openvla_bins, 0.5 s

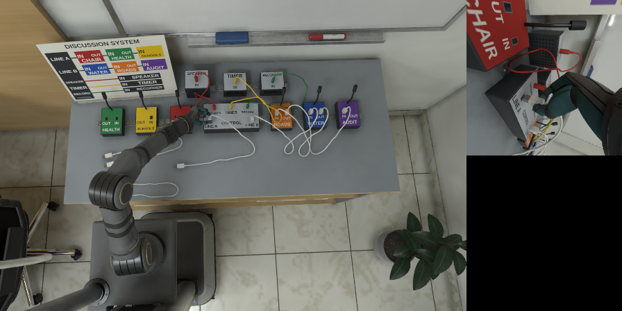R -92 -141 1254, 72 15 68, 0 -98 22, 5, tips 14 26 104, 13 51 106, 6 37 55. Base. Camera 1280, 2 -23 -97

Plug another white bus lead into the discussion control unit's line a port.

129 128 132 129 134 126 0 128 128 128 128 128 128 128 128 128 128 128 128
